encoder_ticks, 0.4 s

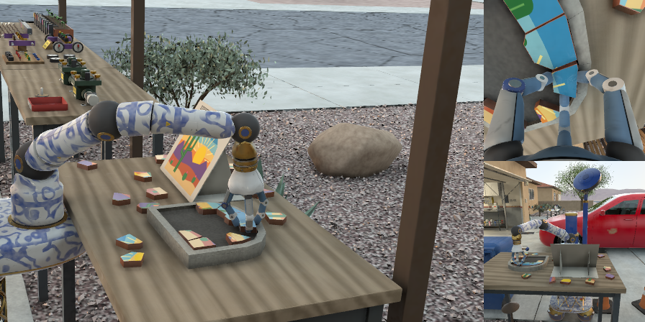R joints -112 -56 -120 59 -43 81 25, 519 -391 49, 10 2 -99, 69 -72 6, 38, tips 0 -27 146, 25 14 146, -21 13 146. Torso joints 415. Base. Camera -161 -1830 709, 40 87 -30, 92 -40 6
774,1406,680,2714,1558,2969,2336,38,0,-27,146,25,14,146,-21,13,146,415,0,0,2048

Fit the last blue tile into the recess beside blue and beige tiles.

771,1404,679,2711,1557,2968,2337,23,1,-9,138,5,-1,135,-6,3,139,415,0,0,2048
